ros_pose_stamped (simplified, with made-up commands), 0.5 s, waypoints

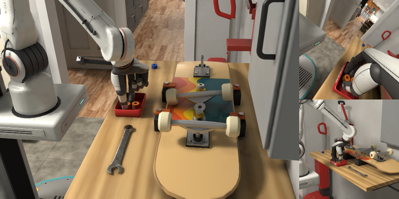R 394 8 30, 0 1 -100, -4 100 1, 24, tips 21 43 177, 34 89 178, 9 89 178, -14 58 89, -31 56 81. Base. Camera 647 -903 573, -16 85 -50, 99 16 -4
pose: {position: {x: 0.3938, y: 0.0075, z: 0.0301}, orientation: {x: 0.018, y: -1.000, z: -0.005, w: 0.001}}
gripper: {position: 0.0243}
thumb: {thumb_x: 0.0212, thumb_y: 0.0432, thumb_z: 0.1770}
index: {index_x: 0.0341, index_y: 0.0887, index_z: 0.1782}
middle: {middle_x: 0.0091, middle_y: 0.0890, middle_z: 0.1783}
ring: {ring_x: -0.0137, ring_y: 0.0580, ring_z: 0.0895}
little: {little_x: -0.0308, little_y: 0.0561, little_z: 0.0805}
base: {forward: 0.0000, left: 0.0000, turn_left: 0.000}

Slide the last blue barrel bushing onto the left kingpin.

pose: {position: {x: 0.3966, y: 0.0296, z: 0.0793}, orientation: {x: 0.009, y: -1.000, z: -0.005, w: -0.001}}
gripper: {position: 0.0246}
thumb: {thumb_x: 0.0212, thumb_y: 0.0432, thumb_z: 0.1762}
index: {index_x: 0.0340, index_y: 0.0879, index_z: 0.1782}
middle: {middle_x: 0.0091, middle_y: 0.0888, middle_z: 0.1783}
ring: {ring_x: -0.0138, ring_y: 0.0571, ring_z: 0.0940}
little: {little_x: -0.0300, little_y: 0.0563, little_z: 0.0839}
